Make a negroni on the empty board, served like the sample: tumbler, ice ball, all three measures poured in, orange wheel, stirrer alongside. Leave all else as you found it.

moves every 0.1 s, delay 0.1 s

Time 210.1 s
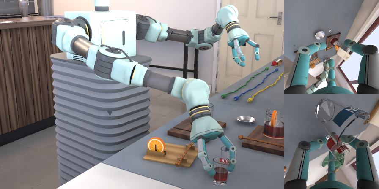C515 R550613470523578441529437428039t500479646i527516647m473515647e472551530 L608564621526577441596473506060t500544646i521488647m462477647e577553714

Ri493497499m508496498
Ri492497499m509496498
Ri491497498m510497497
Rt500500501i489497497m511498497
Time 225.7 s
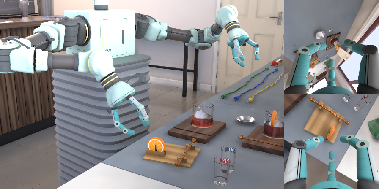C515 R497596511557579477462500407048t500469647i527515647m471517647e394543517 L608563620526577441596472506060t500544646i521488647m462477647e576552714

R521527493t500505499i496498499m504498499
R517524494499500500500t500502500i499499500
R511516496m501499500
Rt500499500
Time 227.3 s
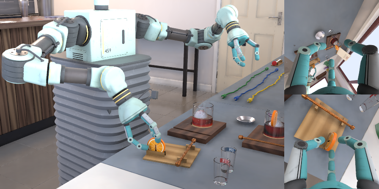C515 R506608508557579477462500407040t500472646i524513647m476514647e403549515 L608563620526577441596472506060t500544646i521488647m462477647e576552714

Rm505497500
Rt500505500i495497500m505497500
Rt500505500i496497500m505497500
Ri496497500m505497500
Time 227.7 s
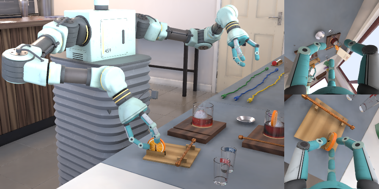C515 R506608508557579477462500407028t500477646i519511647m481511647e403549515 L608563620526577441596472506060t500544646i521488647m462477647e576552714

Rt500505500i495497500m505497500
Rt500505500i495498500m505497500
Rt500505500i495497500m505497500
Rt500505500i495497500m506497500
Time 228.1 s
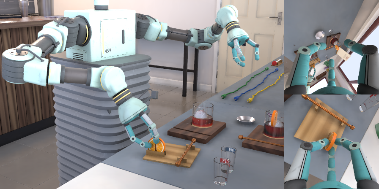C515 R506608508557579477462500407016t500484646i514508647m487507647e403549515 L608563620526577441596472506060t500544646i521488647m462477647e576552714

Rt500499500i495497500m501499499
Rt500499500i495497500m500500499
Ri494496499
Rt500506498i497497498m506496498
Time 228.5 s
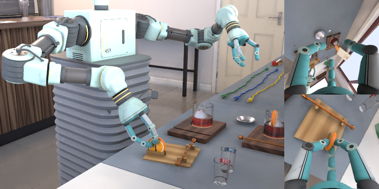C515 R506608508557579477462500407010t500484647i509506648m489507647e403549515 L608563620526577441596472506060t500544646i521488647m462477647e576552714

Rt500510496i494496495m510494495
Ri494496495m510494495
R500493501i494495495m507495496
R502482504500497500500i495494496m505494497
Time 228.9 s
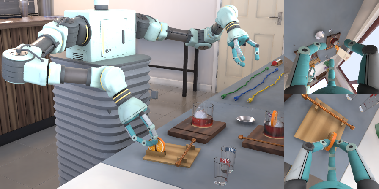C515 R506608508557579477462500407005t500486647i507505646m493506646e403549515 L608563620526577441596472506060t500544646i521488647m462477647e576552714

R509472511500491500500
R520469524500481500500
R531471535500471500500
R538474542500465500500
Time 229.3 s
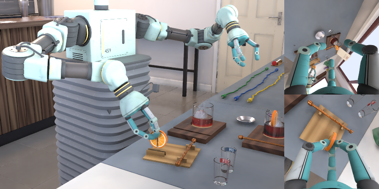C515 R508602511558579481470500405005t500486647i507505646m493505646e404547515 L608563620526577441596472506060t500544646i521488647m462477647e576552714

R541476545500462500500
R542477546500462500500i496493497m504493497
R542477547501461500500
R542477547501461500500
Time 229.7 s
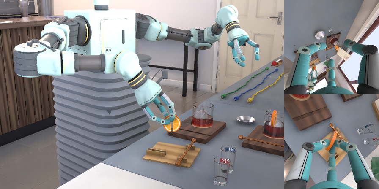C515 R521594525561579505509500400005t500486647i507505646m493505646e415544513 L608564620526577441596472506060t500544646i521488647m462477647e576552714

R542477547500461499500
R542478548500461499500
R542477547500461499500
R541478547500462499500
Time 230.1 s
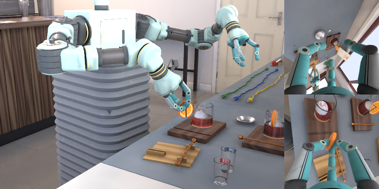C515 R536587543551579533554500416005t500486647i507504646m493505646e439542515 L608564620526577441596472506060t500544646i521488647m462477647e576552714

R537482542501466500500
R529491534501473500500i497494497m503493497
R519499523500481500500
R509503513
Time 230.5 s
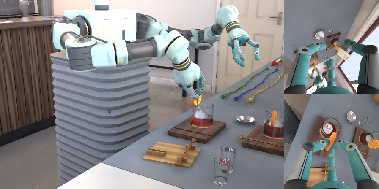C515 R547582555538579549579501438005t500486647i507504646m493505646e455541519 L608564621526577441596473506060t500544646i521488647m462477647e576552714

R503502505500496499500
hold
hold
hold
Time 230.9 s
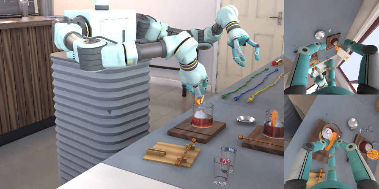C515 R550583558533579552584500446005t500485647i507504646m493504646e460542521 L608563621526577441596472506060t500544646i521488647m462477647e576552714

hold
hold
hold
R497499499
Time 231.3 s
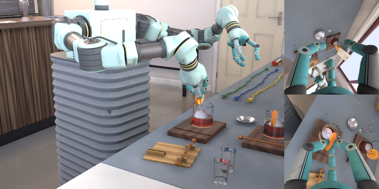C515 R550583558534579552584500445005t500485647i507504646m493504646e460542522 L608564621526577441596473506060t500544646i521488647m462477647e576552714

hold
hold
hold
hold
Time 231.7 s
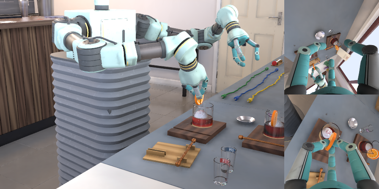C515 R549583558534579552584500445005t500485647i507504646m493504646e459542521 L608564621526577441596473506060t500544646i521488647m462477647e576552714

R500502501501498504500
R502506501503496507500
R502511501
R501515500502497504500
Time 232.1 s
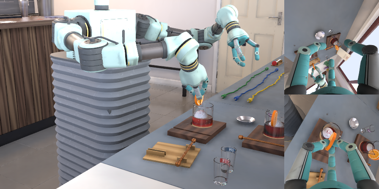C515 R550584558530579553585503447005t500485647i507504646m493504646e461542522 L608563621526577441596472506060t500544646i521488647m462477647e576552714

R499518500
R498518500
R498518500
R498517500
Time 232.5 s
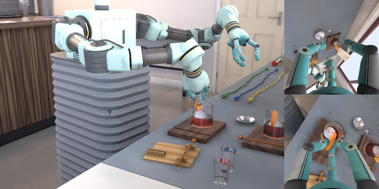C515 R550590558526579555586507449005t500485647i507504646m493504646e464546524 L608564621526577441596473506060t500544646i521488647m462477647e576552714

R499512500
hold
hold
hold
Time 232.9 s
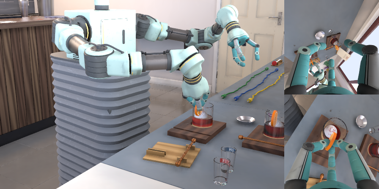C515 R550594558526579555586507449005t500485647i507504646m493504646e464548525 L608564621526577441596473506060t500544646i521488647m462477647e576552714

hold
R498498500t500505498i499497499m501497499
R498497499t500499500i500499500m501500500
Rt500498500i501501500m499501500
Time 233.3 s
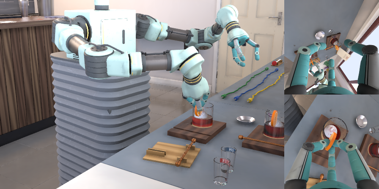C515 R550594558526579555586507449005t500485647i507505646m493505646e464548524 L608564621526577441596473506060t500544646i521488647m462477647e576552714

R497494498t500498500i503501500m497501500
R495486493t500497500i504502500m496502500
R491476486499500499500t500493499i509505500m490505500
R486471474495501496500t500491499i511506500m489506500
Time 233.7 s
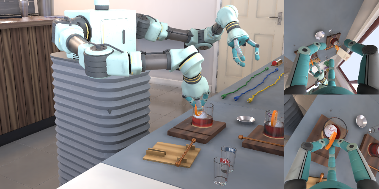C515 R550593557526579555586507449011t500482647i510506646m491506646e463547524 L608564621526577441596473506060t500544646i521488647m462477647e576552714

R480472462488502492500t500496499
R475485451479503488500t500499500
R471500444470503487500m497501500
R469512438464501491500
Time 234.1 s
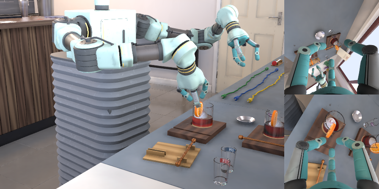C515 R545585547532583546585496447030t500475646i520511646m481512646e455542519 L608564621526577441596473506060t500544646i521488647m462477647e576552714

R469517435462500497500
R470519433464498505500
R472518434468497511500
R475516442476497514500
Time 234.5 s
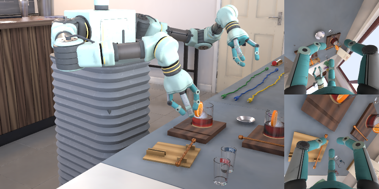C515 R536590525539592511584470454032t500476647i521512646m479512646e443540515 L608563621526577441596472506060t500544646i521488647m462477647e576552714

R480512454484497513500
R487507472491498509500
R493503486496499505500
hold
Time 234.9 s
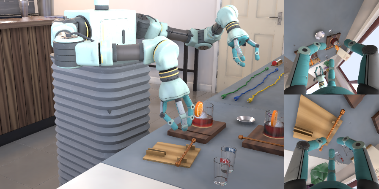C515 R529595508526596491589473463032t500476647i521512646m479512646e443538515 L608564620526577441596473506060t500544646i521488647m462477647e576552714

hold
hold
hold
hold
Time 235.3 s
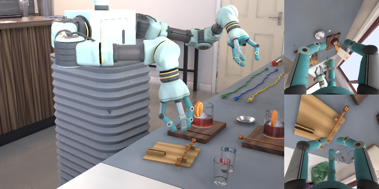C515 R528596507524597490590474464032t500476647i521512646m479512646e444538515 L608563621526577441596472506060t500544646i521488647m462477647e576552714

hold
R499498502
hold
hold
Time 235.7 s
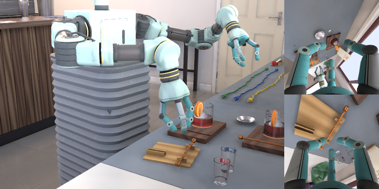C515 R528596507524597490590474464032t500476647i521512646m479512646e444538515 L608564620526577441596472506060t500544646i521488647m462477647e576552714

R499499500
R499499500
hold
R500501500
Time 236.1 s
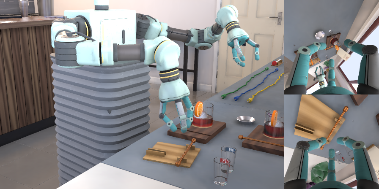C515 R529596507524597490590474464032t500476647i521512646m479512646e444538515 L608564621526577441596472506060t500544646i521488647m462477647e576552714

R503511500
R506523498
R509534497500501500500
R510539496e515521507
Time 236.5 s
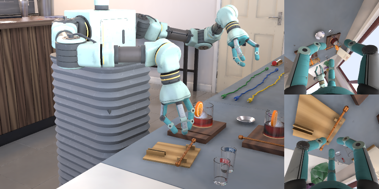C515 R530598507524597490590474464032t500476647i521512646m479512646e445540516 L608563621526577441596472506060t500544646i521488647m462477647e576552714

R510537497
R507533497
R504522499
hold
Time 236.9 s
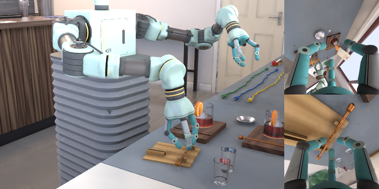C515 R533611506523597490589475463032t500476647i521512646m479512646e449546518 L608564620526577441596473506060t500544646i521488647m462477647e576552714

R500503500
hold
hold
hold
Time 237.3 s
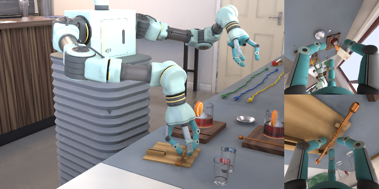C515 R534614506524597490589474463032t500476647i521512646m479512646e450548518 L608563621526577441596472506060t500544646i521488647m462477647e576552714

Rt500505500i496498500m503498500
hold
Rt500505500i496498500m503498501
Rt500505500i496498500m503498500
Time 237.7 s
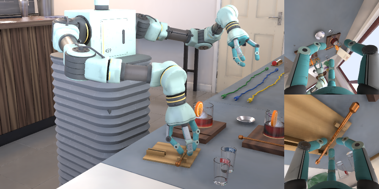C515 R534614506524597490589474463026t500479647i518511647m481511646e450548518 L608564621526577441596472506060t500544646i521488647m462477647e576552714

Rt500505500i496498500m504498500
Rt500505500i496497500m505498500
Rt500505500i496497500m504498500
Rt500501500i496497500m504498500
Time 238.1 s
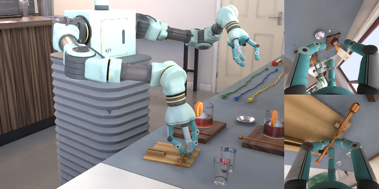C515 R534614506524597490589474463017t500485647i514508647m485509646e450548518 L608564621526577441596472506060t500544646i521488647m462477647e576552714

Ri495497500m504497500
Ri495497499m504497500
Ri494497499m505497500
Ri495496499m505497499
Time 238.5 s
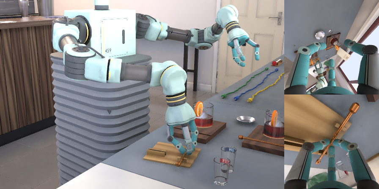C515 R534614506524597490589474463010t500485647i509506647m490506647e450548518 L608564621526577441596472506060t500544646i521488647m462477647e576552714

Ri495497499m505497499
Rt500502499i497498499
Rt500507497i495496496m506496496
Rt500511495i490493493m510493493
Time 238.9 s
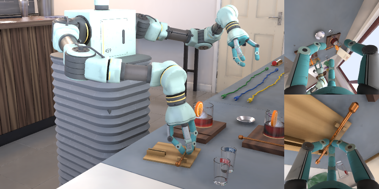C515 R534614506524597490589474463006t500484647i507505647m493505647e450548518 L608564621526577441596472506060t500544646i521488647m462477647e576552714

Rt500513494i487491491m513491491
hold
R499492502500498500500
R500480505500495500500
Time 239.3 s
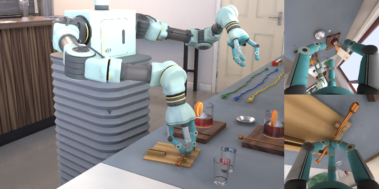C515 R534614506524597490589474463003t500486647i506504646m494504646e450548518 L608564621526577441596473506060t500544646i521488647m462477647e576552714

R502473513500488500500
R504474524500478501500
R505481534500468502500
R507486539500462502500
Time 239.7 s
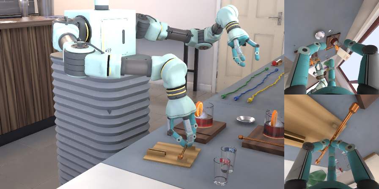C515 R534608509524597493593475473003t500486647i505504646m494504646e449545518 L608564620526577441596472506060t500544646i521488647m462477647e576552714

R508489541500460503500
R508490542500460503500
R508490543500460503500
R508489543500460502500
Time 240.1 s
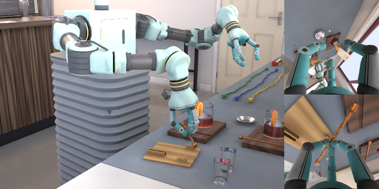C515 R537604523522598504596478519003t500486647i505504646m494504646e454544519 L608564621526577441596473506060t500544646i521488647m462477647e576552714

R508489543500460502500
R508489542499459502500
R508493542499460502500
R509498542498462502500
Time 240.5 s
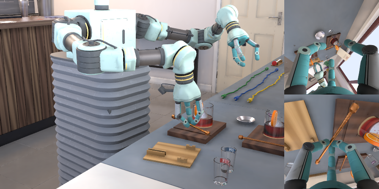C515 R540601536517598511582480554003t500486647i505504646m494504646e459544522 L608564621526577441596473506060t500544646i521488647m462477647e576552714

R509508538499469501500
R508519530499479501500
R506522519
R503516509500496500500
